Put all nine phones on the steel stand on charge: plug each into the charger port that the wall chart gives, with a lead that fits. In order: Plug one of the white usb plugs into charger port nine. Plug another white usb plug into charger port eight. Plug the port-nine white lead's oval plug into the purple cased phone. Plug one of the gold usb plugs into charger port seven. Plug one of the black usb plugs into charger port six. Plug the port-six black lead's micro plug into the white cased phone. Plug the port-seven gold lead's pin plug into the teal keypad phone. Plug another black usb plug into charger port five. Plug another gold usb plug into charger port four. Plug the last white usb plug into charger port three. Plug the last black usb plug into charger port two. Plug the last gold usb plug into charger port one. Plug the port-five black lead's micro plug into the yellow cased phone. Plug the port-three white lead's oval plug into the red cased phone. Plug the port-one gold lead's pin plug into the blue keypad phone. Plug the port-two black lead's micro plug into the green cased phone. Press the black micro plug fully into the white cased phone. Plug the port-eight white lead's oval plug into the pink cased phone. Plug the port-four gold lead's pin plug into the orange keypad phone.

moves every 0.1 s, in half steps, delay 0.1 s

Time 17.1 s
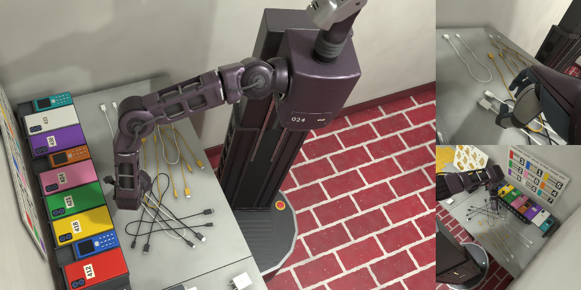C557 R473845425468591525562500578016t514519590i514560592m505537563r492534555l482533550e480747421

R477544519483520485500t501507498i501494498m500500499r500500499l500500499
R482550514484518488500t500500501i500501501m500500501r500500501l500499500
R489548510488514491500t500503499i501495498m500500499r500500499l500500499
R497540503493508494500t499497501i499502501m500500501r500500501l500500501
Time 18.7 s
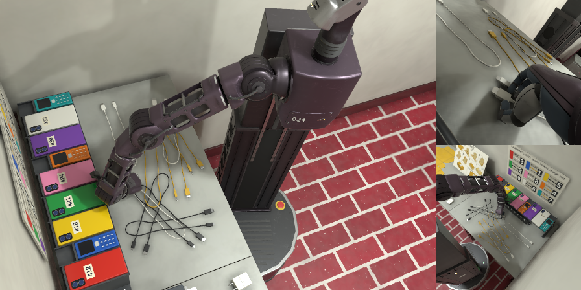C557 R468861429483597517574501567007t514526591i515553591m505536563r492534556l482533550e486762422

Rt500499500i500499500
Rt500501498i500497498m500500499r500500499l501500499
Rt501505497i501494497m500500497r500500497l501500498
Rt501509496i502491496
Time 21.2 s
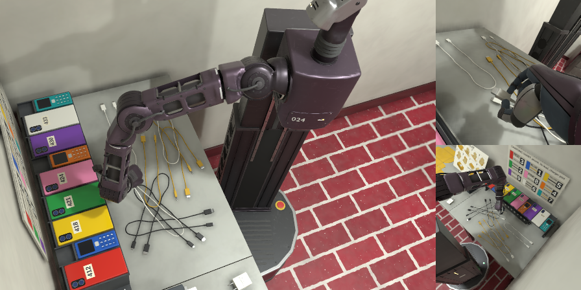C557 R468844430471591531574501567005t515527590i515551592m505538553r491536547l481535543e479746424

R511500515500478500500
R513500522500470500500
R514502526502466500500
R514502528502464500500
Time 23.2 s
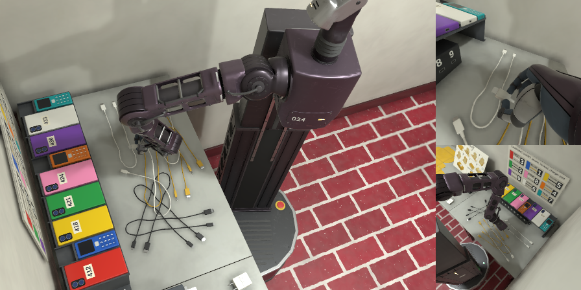C557 R474848461460591487470500595005t515527591i515551591m505538553r491536547l481535543e479749430

R501502529
hold
hold
hold
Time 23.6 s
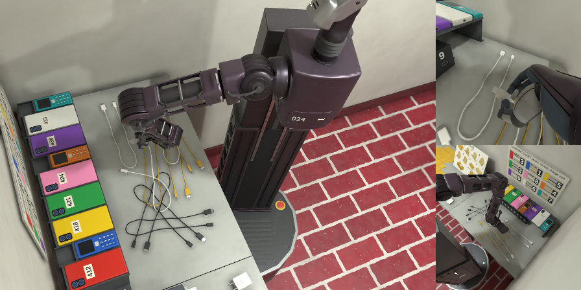C557 R474848466460591487468500595005t515527591i515551592m505538553r491536547l481535543e479751431

B501498495
B503494481
B506488463
B509483450
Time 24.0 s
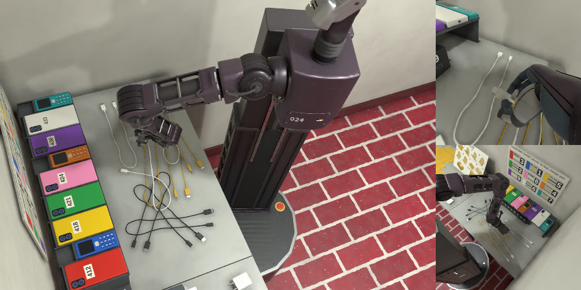C557 R473848469459591488472500596005t515527591i515551592m505538553r491536547l481535543e477751433

B509483449
B507486457
B505491473
hold
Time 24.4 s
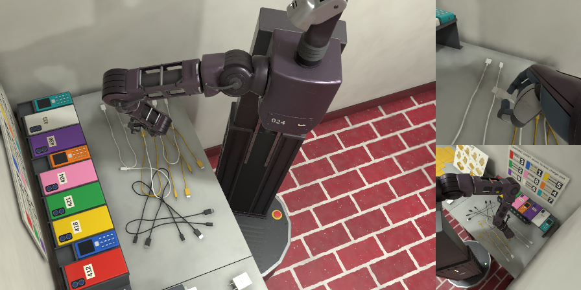C557 R468849482459591494486500599005t515527591i515551592m505538553r491536547l481535543e468751446

hold
hold
hold
hold
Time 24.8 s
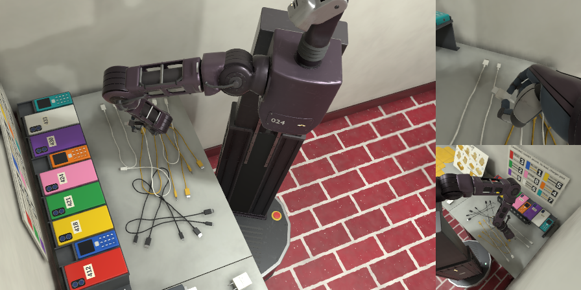C557 R468848482458591494486500599005t515527591i515551592m505538553r491536547l481535543e467751447

R481506483500492500500
R460514464500482500500
R439522446500474500500
R427526438500468500500
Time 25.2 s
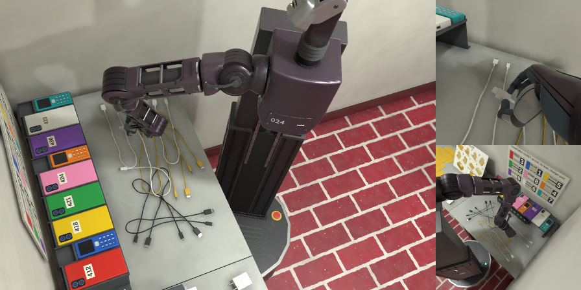C557 R463850478459591491479500598005t515527591i515551592m505538553r491536547l481535543e467751447

R429526444500472500500
R437524454500478502500
R450518469500488502500
R463512478500494500500
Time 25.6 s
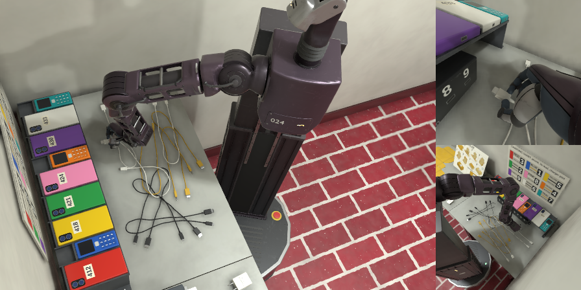C557 R448856467461591484461500592005t515527591i515551592m505538553r491536547l481535543e467753444

R483506489
hold
hold
R502498500
hold
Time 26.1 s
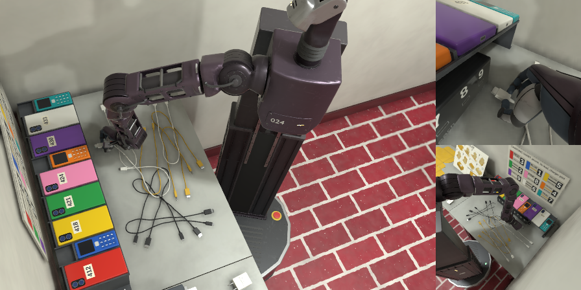C557 R445857465462591483460500592005t515527591i515551592m505538553r491536547l481535543e468754443

R500498498t500509496i502489494
hold
R498496498502500496500
R494494498507500490500
R490492495509502484500
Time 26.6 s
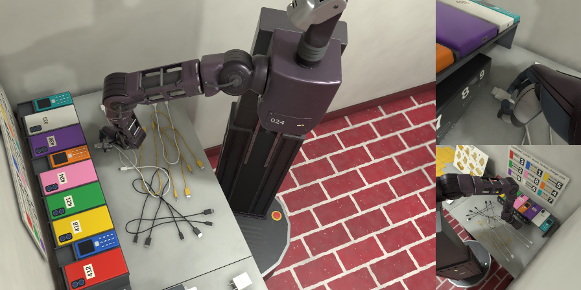C557 R444857465463592484460500592005t515526591i515551592m505538553r491536547l481535543e467753443

R490492495511502481500
R490494495511502483500
R490496493509500486500
R492496494506500492500
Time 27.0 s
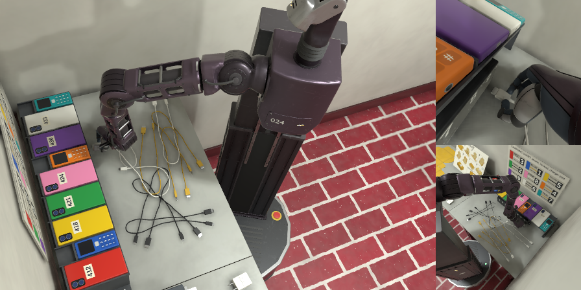C557 R442856464475596492461498592005t515526591i515551591m505538553r491536547l481535543e466749443

R494496496502500496500
R496498498
R498498498500500500500
hold
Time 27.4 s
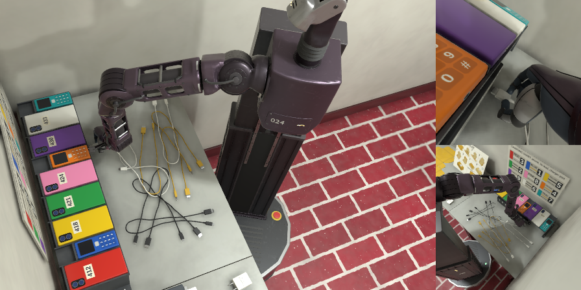C557 R441856464477597493461497592005t515526591i515551591m505538553r491536547l481535543e466749443

hold
hold
hold
R498500500
R496500498
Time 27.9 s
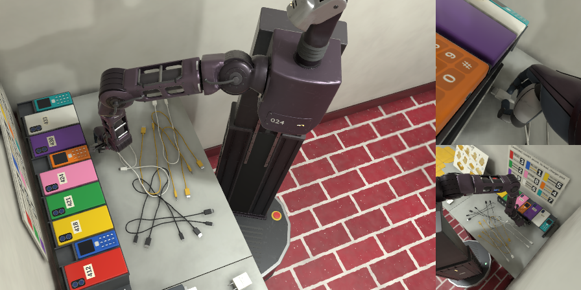C557 R441856464477597493461497592005t515526591i515551591m505538553r491536547l481535543e466749443

R494498496
R494498496
R494498496502502500500
R494498496
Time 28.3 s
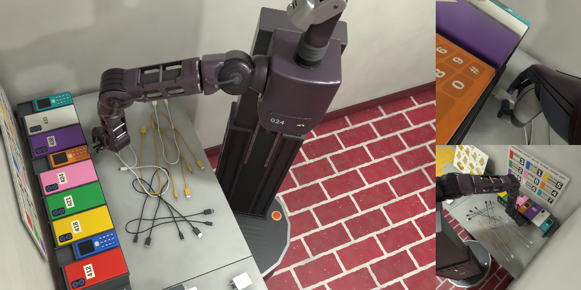C557 R439856463478597493461497592005t515526591i515551592m505538553r491536547l481535543e466749443

R494498494500504500500
hold
R496500496
hold
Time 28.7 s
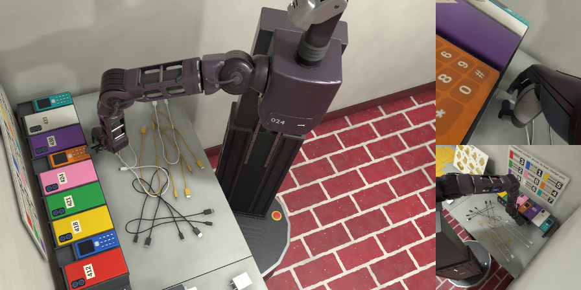C557 R439856463478597494463497593005t513526591i515551592m505538553r491536547l481535543e466749443

hold
hold
hold
R494498496
R492498496t503515493i503486491
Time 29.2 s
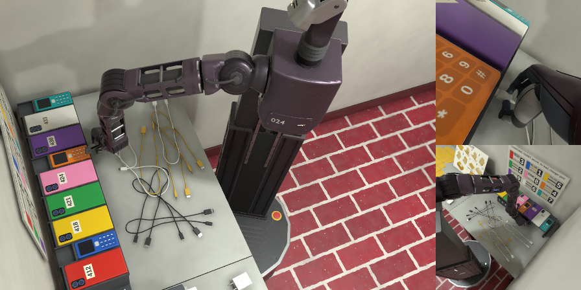C557 R439856463478597494463497593005t513526590i515551591m505538553r491536547l481535543e466749442

R490498493t504518490i504483488
R490500493500502502500t504519490i504482488
Rt505519490
R492500494
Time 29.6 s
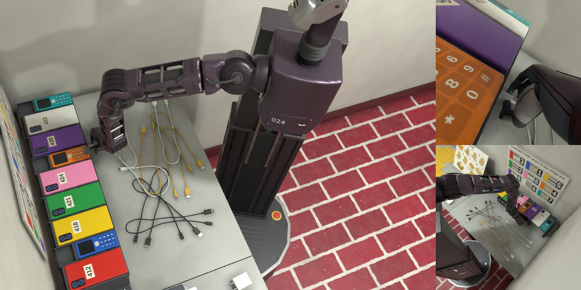C557 R438856462477597494464497593005t512527590i515551591m505538553r491536547l481535543e466749442

hold
hold
hold
R500500496t503510496i502490495
R504498498t500501500i500499500
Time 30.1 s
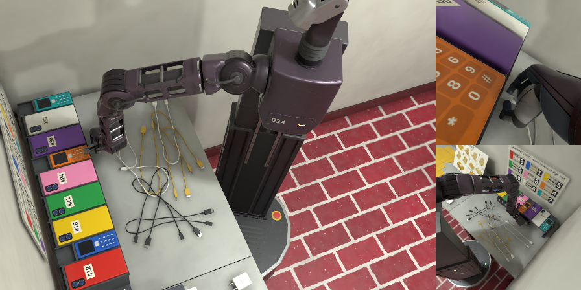C557 R438856462477597494464497593004t512527590i515551592m505538553r491536547l481535543e466749442

R506498498t500498500i500502500
Rt499496500i499504500
hold
hold
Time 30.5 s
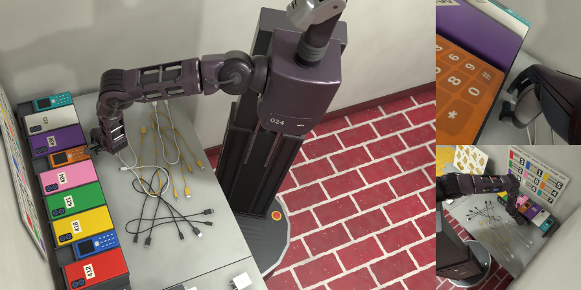C557 R438856462477597494464497593009t512524590i515554592m505538553r491536547l481535543e466749442

R510502505498498506500t501499500i500502500m500499504r500500501l500500501
R516506509493496514500t502500500m500500505r500498505l501498504
R519506511487494523500m500500506r500499504l500499503
R515506511484494527500t502500500m500500505l501499505
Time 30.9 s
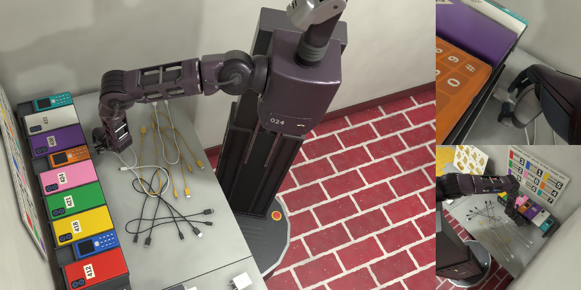C557 R440856463471595491463498593011t513523590i515556592m505537557r491535549l482534545e466750443

R512504507487496517500t501500500r500500502
Rm500499503l501499503
R502498500500500502500m500500502r500500502l500500501
Rr500500502l500500501
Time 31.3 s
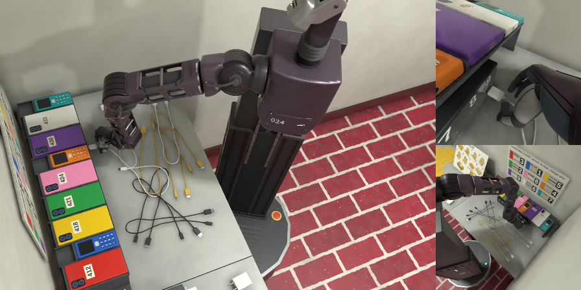C557 R441857464462591483460500592011t514523590i515556592m505536561r491534552l482533549e467753444

Rl500500501
Rt501505500i501495500r500499502
hold
R502500498i500495500
Rt500502500i500495500
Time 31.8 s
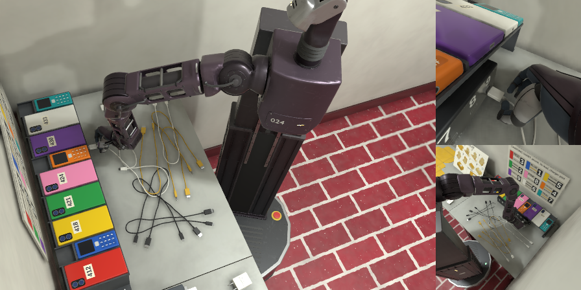C557 R441857464461591484460500592006t514526591i515553592m505537562r491534555l482533550e467753443

Ri500495500
Rt500497500i501495500
Rt500496500i501495500
Rt500498500
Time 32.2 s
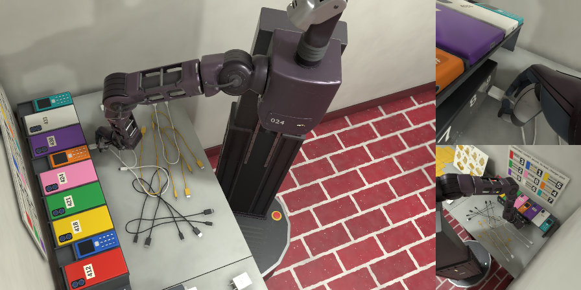C557 R441857464461591484460500592002t515527591i515547592m505537562r491533555l482533550e468753443

Rt500504499i500498498
Rt500505500i500497499
Rt500505500
Rt500502500i500497500
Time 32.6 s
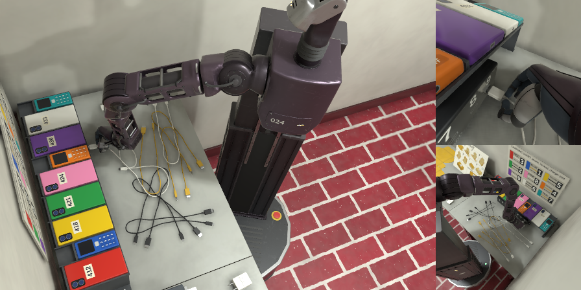C557 R441857464461591484460500592000t515527590i516544591m505537562r491533555l482533550e468753443

Rt500503499i500498499
Rt501507497i501495497m500500498r500501499l501500499
Rt501510495i502492495m500500497r500500497l501500498
Rt501510495i502492495
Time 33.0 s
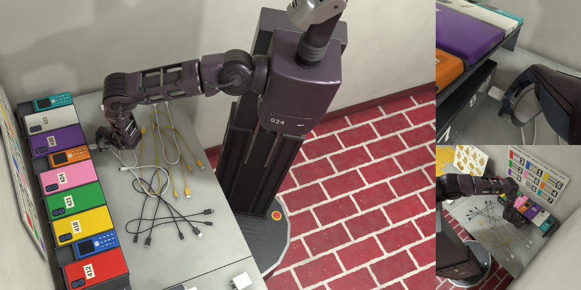C557 R441857464461591484461500592000t514529591i516543591m505537562r491534555l482533550e468753443

R500498498m500500497r500500498l501500498
R496496494r500500498l501500498
R492494492m500500497r500500498
R490494491i502492495r500500498l500500498
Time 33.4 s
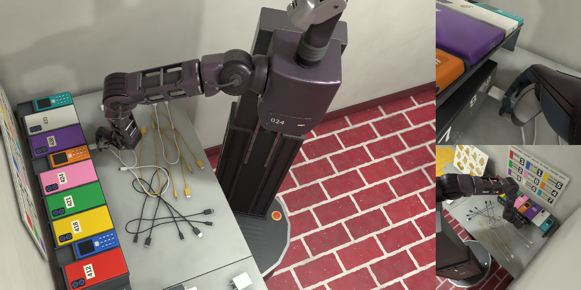C557 R441857464461591484461500592000t514530590i516542591m505537558r491534552l483533547e467753443

R487496489m500500497r500500498l500500498
R485498489
R483498487m500500498r500501498l500501498
R483498487
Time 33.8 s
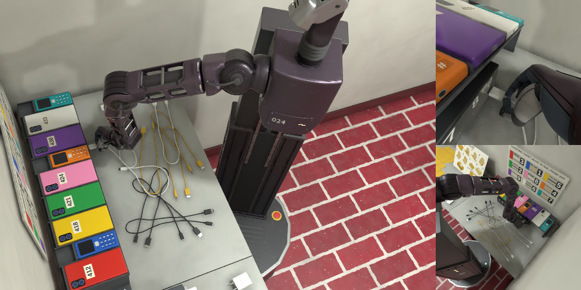C557 R440856464462591484461500592000t514530590i516542591m505537555r492533550l482533545e467752443

R487498489m500501498
hold
Rr500501499l500501499
R487498489
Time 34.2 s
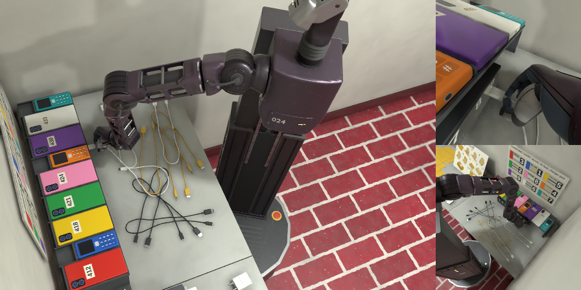C557 R440856463462591484461500592000t514530590i516543591m505538553r492534548l482534544e467752443

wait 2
R494498496t502507497i502493496m500500501r500501500l500500501
R502500500t501503498i500500498m500500503r500500501l500500502
R504500500t501497500i499507500m500498506r500499505l501498506
Rt501496501i499510501m500499505l500499504
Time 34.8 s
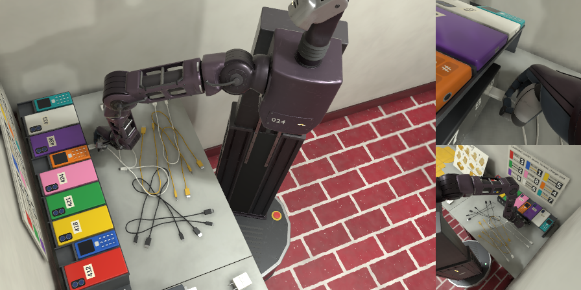C557 R440856464461591484461500592000t514530590i516543591m506538554r492536548l482535543e467752443

Rt501495501i499509501
R504496500i499507501m500500502r500500502l500500501
R506494500i500502500m500500504r500500502l500500501
R512492503
